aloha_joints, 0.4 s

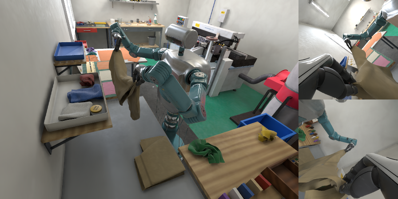R joints 77 53 -21 90 122 -89 -53, 461 -252 507, 34 46 -82, -11 88 45, 0, tips 15 36 125, 21 50 126, 4 51 126. L joints 84 52 -30 85 122 -91 -44, 464 245 506, 19 -43 -88, -2 90 -44, 0, tips 16 -34 125, 22 -49 125, 4 -48 126. Torso joints 347. Base. Camera 667 834 860, -35 -73 -59, -92 38 7
[1.462, 0.899, -0.522, 1.483, 2.138, -1.592, -0.771, 0.00, 0.016, -0.034, 0.125, 0.022, -0.049, 0.125, 0.004, -0.048, 0.126, 1.340, 0.917, -0.372, 1.567, 2.125, -1.558, -0.928, 0.00, 0.015, 0.036, 0.125, 0.021, 0.050, 0.126, 0.004, 0.051, 0.126, 0.347, 0.000, 0.000, 0.000]

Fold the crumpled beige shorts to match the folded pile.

[1.504, 0.837, -0.562, 1.396, 2.097, -1.596, -0.808, 0.00, 0.019, -0.071, 0.108, 0.018, -0.026, 0.114, 0.005, -0.035, 0.119, 1.385, 0.873, -0.398, 1.451, 2.090, -1.601, -0.989, 0.00, 0.019, 0.072, 0.108, 0.019, 0.026, 0.113, 0.005, 0.038, 0.119, 0.347, 0.000, 0.000, 0.000]
